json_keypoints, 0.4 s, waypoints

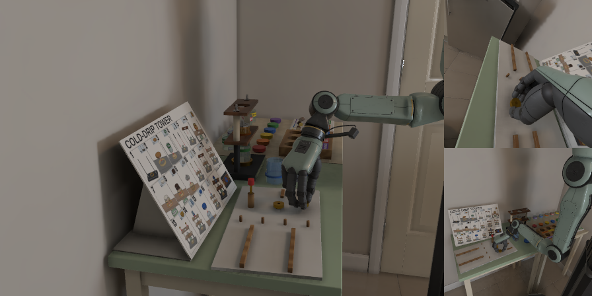R 476 -64 37, 0 0 -100, 87 50 0, 21, tips 20 35 148, 31 76 150, 9 75 150, -14 50 70. Base. Camera 1053 879 529, -33 -89 -30, -94 35 -1
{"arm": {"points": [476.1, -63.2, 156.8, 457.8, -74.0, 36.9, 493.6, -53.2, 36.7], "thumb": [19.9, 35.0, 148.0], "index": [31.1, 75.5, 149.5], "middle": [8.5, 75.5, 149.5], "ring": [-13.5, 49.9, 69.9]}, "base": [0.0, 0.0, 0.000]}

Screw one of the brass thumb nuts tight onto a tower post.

{"arm": {"points": [474.1, -91.8, 230.5, 462.6, -98.5, 110.6, 485.5, -86.2, 110.5], "thumb": [20.9, 45.0, 146.0], "index": [30.5, 71.1, 148.4], "middle": [7.5, 70.4, 147.5], "ring": [-13.6, 52.3, 66.8]}, "base": [-0.1, 0.0, 0.000]}
